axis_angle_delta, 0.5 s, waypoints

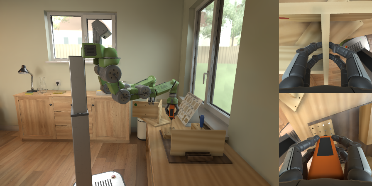R 611 -96 912, -2 -3 -100, 81 -58 0, 30, tips 19 -23 145, 18 23 145, -18 26 146, -18 -25 146. L 590 268 908, 2 0 -100, -58 -81 -1, 7, tips 19 12 145, 18 -11 146, -18 -10 145, -18 14 145. Base. Camera -108 -1220 1362, 34 92 -20, 94 -35 1

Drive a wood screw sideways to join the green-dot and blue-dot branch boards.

right position: 0.3 0.1 2.2; rotation: -0.79 0.60 -0.11 0.2; gripper: 1.5; thumb: -0.1 3.5 -1.8; index: 0.1 -4.9 -3.3; middle: 0.1 -5.1 -3.0; ring: 0.1 5.0 -3.1
left position: -0.2 -0.1 -2.1; rotation: -0.34 0.92 -0.18 1.3; gripper: 0.0; thumb: 0.0 -3.4 -2.3; index: 0.0 4.8 -4.0; middle: 0.0 4.5 -3.7; ring: 0.0 -4.8 -3.7
base: 0.0 0.0 0.0
